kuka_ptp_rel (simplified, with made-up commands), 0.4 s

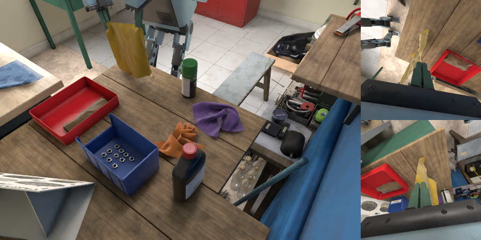R joints 116 33 -74 122 -96 83 24, 438 -37 221, 23 34 -91, -90 43 -6, 2. L joints 148 40 -104 95 122 -87 144, 502 175 304, -2 -19 -98, 100 0 -2, 1. Torso joints 402. Base. Camera 1253 670 750, -60 -26 -75, -39 92 -1

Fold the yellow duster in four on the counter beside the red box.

R: PTP_REL {A1 5.58, A2 -1.43, A3 3.18, A4 -4.20, A5 13.42, A6 9.48, A7 -7.82}
R: GRIP(0.0)
L: PTP_REL {A1 -1.79, A2 2.70, A3 1.97, A4 5.90, A5 0.24, A6 2.00, A7 -5.81}
L: GRIP(0.2)
